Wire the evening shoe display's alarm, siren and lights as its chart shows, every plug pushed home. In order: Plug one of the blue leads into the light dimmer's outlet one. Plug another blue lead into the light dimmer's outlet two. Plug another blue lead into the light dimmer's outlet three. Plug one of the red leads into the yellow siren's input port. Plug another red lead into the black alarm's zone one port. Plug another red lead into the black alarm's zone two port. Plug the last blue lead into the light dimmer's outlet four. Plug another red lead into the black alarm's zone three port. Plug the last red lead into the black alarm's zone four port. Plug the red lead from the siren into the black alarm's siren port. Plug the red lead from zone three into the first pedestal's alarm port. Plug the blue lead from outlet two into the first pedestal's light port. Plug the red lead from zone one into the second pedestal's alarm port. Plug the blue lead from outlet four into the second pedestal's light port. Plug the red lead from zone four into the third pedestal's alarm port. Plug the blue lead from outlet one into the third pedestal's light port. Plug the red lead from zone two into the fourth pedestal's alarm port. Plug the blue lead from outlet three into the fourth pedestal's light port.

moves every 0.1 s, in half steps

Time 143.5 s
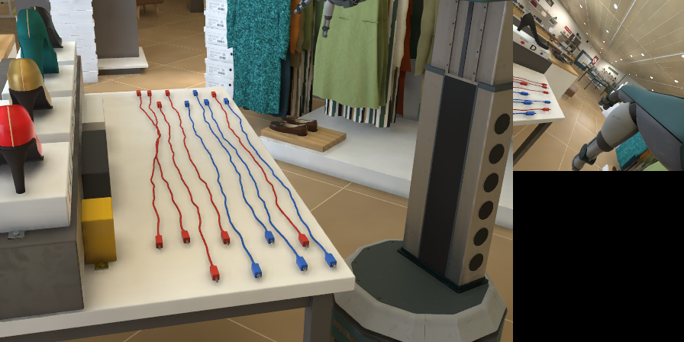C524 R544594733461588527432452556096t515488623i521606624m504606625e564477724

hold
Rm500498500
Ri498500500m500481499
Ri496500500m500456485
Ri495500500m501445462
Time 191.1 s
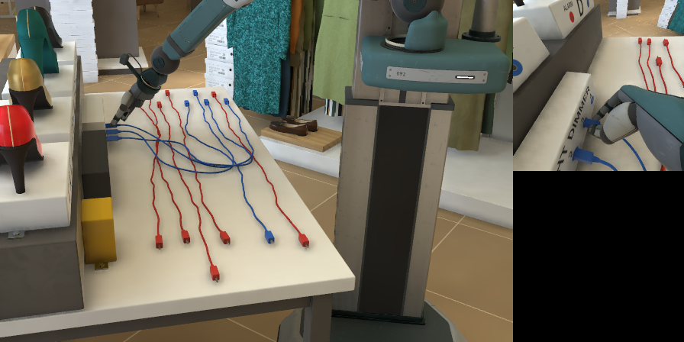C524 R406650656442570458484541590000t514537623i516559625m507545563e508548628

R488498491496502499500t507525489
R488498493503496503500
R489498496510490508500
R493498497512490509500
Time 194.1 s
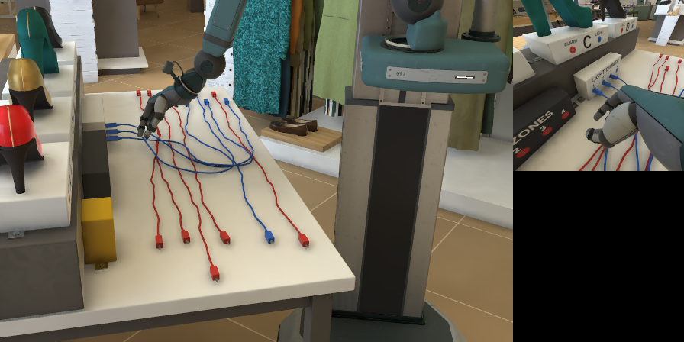C524 R435640610459577451444521580011t515529624i515565625m506544574e513516609

R538500392508472501500
R538500392508470501500
R538500392508470501500
R538500392506470500500
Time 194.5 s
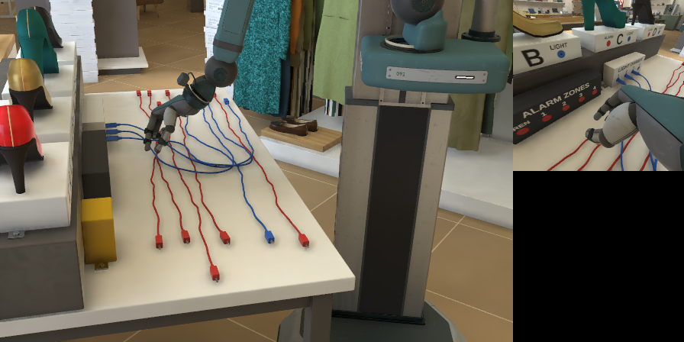C524 R444640588469580448427515567011t515529624i515565625m506544574e514513598

R540502393506470500500
R540502393508468501500
R540500393508468501500
R540500393508468501500
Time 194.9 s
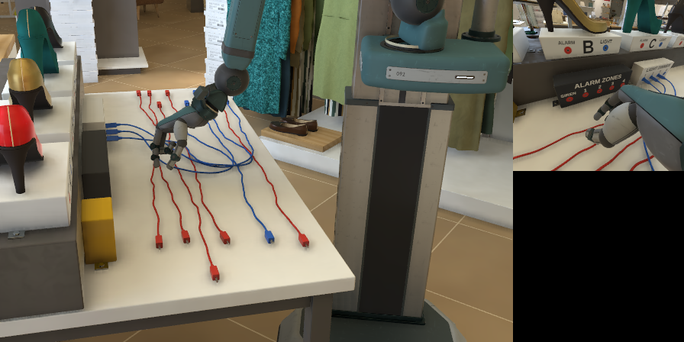C524 R453641566481583448414511549011t515529624i515565625m506544574e516511586

R540500393507468503500
R541500391506468502500
R541500391506468502500
R540500393507468503500
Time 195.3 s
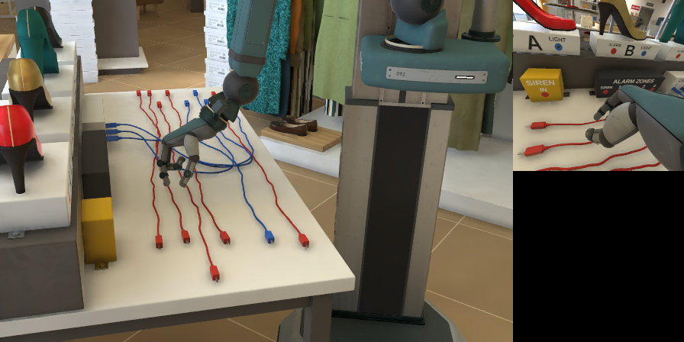C524 R462641543491586449404507528011t515529624i515565625m506544574e519511573

R542502394506468502500
R542502392505470504500
R542500392505470504500
R542502394505470504500
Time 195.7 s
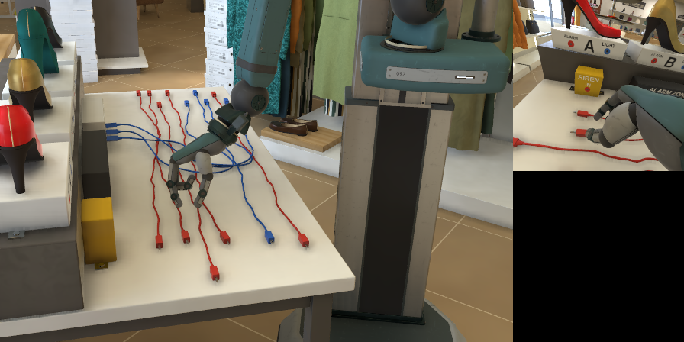C524 R471641521500588453400503505011t515529624i515565625m506544574e524512562

R542506394505472504500
R542510398503474503500
R535518415503478503500
R527522436501484503500
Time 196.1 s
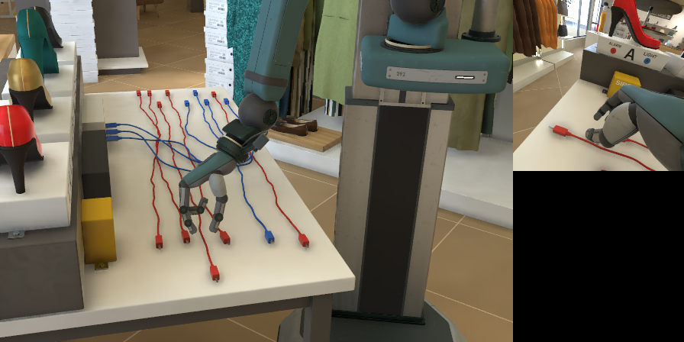C524 R479644500507590457401501485011t515529624i515565625m506544574e529516551

R519522456500490500500
R514518471500494500500
R508514484499496502500
R505508493
